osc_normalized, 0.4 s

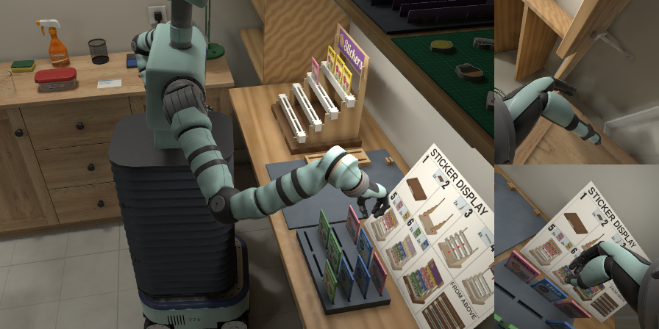R 502 -521 1030, 6 2 -100, 99 14 7, 10, tips 13 27 105, 18 51 106, 4 50 105. L 65 375 730, 47 33 -82, -67 -47 -57, 81, tips 13 10 103, 18 -89 104, 3 -90 105. Base. Camera 170 -1352 1844, 3 79 -62, 100 -5 -1

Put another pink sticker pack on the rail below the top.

[0.030, -0.523, -0.155, -0.005, -0.021, -0.007, 0.74, 0.000, 0.000, 0.000, 0.000, 0.000, 0.000, 0.000, 0.000, 0.000, 0.001, -0.002, 0.001, 0.000, 0.000, 0.000, -1.00, 0.000, 0.000, 0.000, 0.000, 0.000, 0.000, 0.000, 0.000, 0.000, 0.000, 0.000, 0.000]
